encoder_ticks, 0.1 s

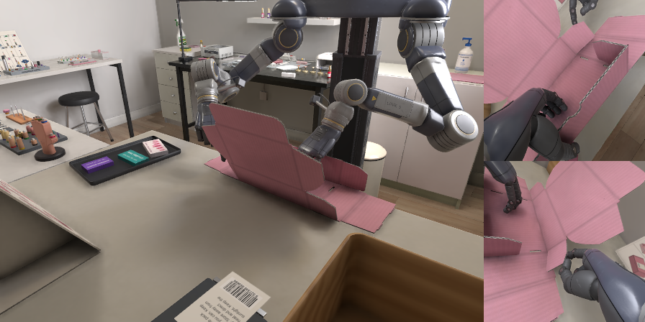R joints 64 53 -68 96 65 -76 -15, 506 -252 839, -3 4 -100, 83 55 0, 0, tips 33 78 95, 28 110 121, 6 40 64, -10 37 59, -22 38 55. L joints 30 47 -76 103 32 -80 29, 460 18 800, -6 4 -100, -86 50 7, 60, tips 15 -9 124, 22 -84 125, 4 -85 125, -12 -85 122, -27 -87 109. Torso joints 492. Base. Camera 1247 236 1242, -78 -43 -45, -47 88 -2
2781,2650,1275,3140,2787,1184,1879,0,33,78,95,28,110,121,6,40,64,-10,37,59,-22,38,55,2385,2583,1178,3224,2413,1138,2383,60,15,-9,124,22,-84,125,4,-85,125,-12,-85,122,-27,-87,109,492,0,0,2048

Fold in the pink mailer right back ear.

2790,2632,1261,3228,2735,1159,1981,0,33,79,94,29,110,121,6,39,64,-10,38,59,-22,38,55,2381,2583,1177,3214,2419,1135,2381,60,15,-10,124,22,-83,126,4,-88,126,-12,-85,122,-27,-87,109,492,0,0,2048
